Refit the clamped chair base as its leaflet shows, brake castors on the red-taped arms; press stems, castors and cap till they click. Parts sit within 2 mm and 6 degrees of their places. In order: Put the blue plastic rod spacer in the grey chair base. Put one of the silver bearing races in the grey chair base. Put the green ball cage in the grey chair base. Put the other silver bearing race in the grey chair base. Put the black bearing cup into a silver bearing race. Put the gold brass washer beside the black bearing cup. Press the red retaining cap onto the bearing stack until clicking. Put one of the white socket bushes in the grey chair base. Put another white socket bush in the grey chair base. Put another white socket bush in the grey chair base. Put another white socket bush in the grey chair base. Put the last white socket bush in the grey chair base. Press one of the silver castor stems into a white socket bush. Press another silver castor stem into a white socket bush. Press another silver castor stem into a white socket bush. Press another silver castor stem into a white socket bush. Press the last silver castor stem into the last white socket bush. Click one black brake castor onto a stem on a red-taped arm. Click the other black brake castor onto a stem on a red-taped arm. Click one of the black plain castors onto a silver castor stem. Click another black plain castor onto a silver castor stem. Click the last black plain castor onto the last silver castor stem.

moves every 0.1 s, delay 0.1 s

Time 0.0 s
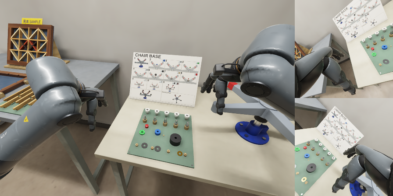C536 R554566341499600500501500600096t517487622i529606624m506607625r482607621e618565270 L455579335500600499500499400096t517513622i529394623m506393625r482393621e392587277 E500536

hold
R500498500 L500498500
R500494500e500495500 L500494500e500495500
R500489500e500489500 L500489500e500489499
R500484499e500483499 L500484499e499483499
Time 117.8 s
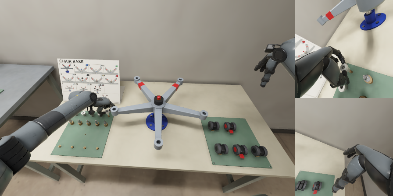C546 R622584366500600500542500591096t517487622i529606623m506607625r482607621e620575262 L435660379500600500430500429010t518473608i525436609m506456567r487459559e404584280 E490546

L505450498500507500500t500498499i500505498e482480498
L507446497500508499500m500500499r500499500
L510447494499509499500t500497499i500506498m500499498r500499499
L515448492499509500500t500496499i499506497r500499498
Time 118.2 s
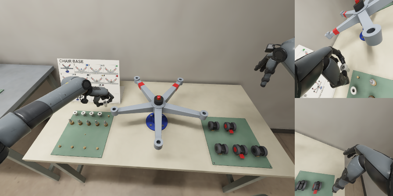C546 R622584366500600500542500591096t517487622i529606623m506607625r482607621e620575262 L438637378500600501422501437010t517473608i525436609m506456566r487458559e397575279 E490546

L521452489499510500500t500496498i499507496m500499498r500499498
L527456486499510500500t501495498
L534465483500510500500e497486503
L541478479500509499500m500500499r500500499
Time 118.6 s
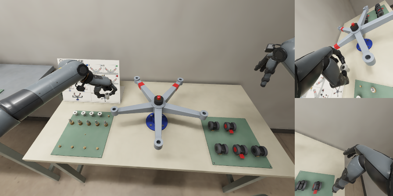C546 R622584366500600500542500591096t517487622i529606623m506607625r482607621e620575262 L449619372500600501414500450011t517473607i525437609m506455564r486457557e394569280 E490546

L545488476499508499500t501497499i500506497
L546496474499508500500
L546499472500508500500
L545500469499507499500t500497499
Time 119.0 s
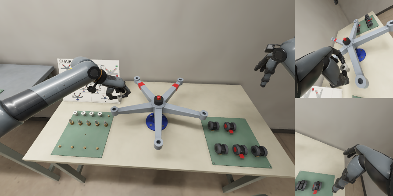C546 R622584366500600500542500591096t517487622i529606623m506607625r482607621e619575262 L469616360500600501408500461011t517473607i525437609m506455563r486457556e395569280 E490546

L543500466499507499500t500498499i500505498
L541500464500508500500m500500501r500500501e503502502
L538500462500508500500t500499499m500501502r500500502e502500502
L536500459500508499500e503504501
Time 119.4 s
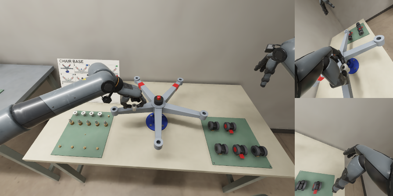C546 R622584366500600500542500591096t517487622i529606623m506607625r482607621e619575262 L487616345500600500404500471010t517473607i525436609m506455564r486457557e397570282 E490546

L534500457500508500500i500504498m500501502r500501502
L532500456500508500500i500505498
L530501457499508500500t501498499
L529502458499509500500i500506497m500499499r500500499
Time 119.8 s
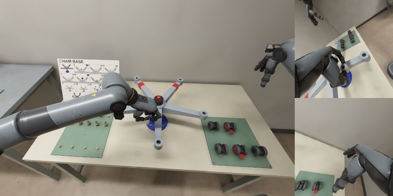C546 R622584366500600500542500591096t517487622i529606623m506607625r482607621e620575262 L502616326500600500402500483010t517473607i525437609m506456566r487458559e399573282 E490546

L525504464500508499500t501497499m500499498r500499498
L520505472
L513507481t500499500i500504498
L505509490499501500500m500501501r500500501
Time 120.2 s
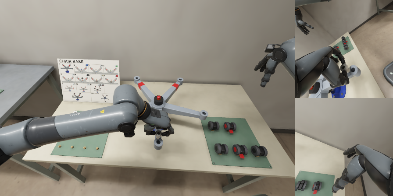C546 R622584366500600500542500591096t517487622i529606623m506607625r482607621e619575262 L510618314500600500401500490011t517473608i525437609m506455564r486457557e402577283 E490546

L501508497m500501502r500501502
L500504500t500499499m500501503
hold
hold
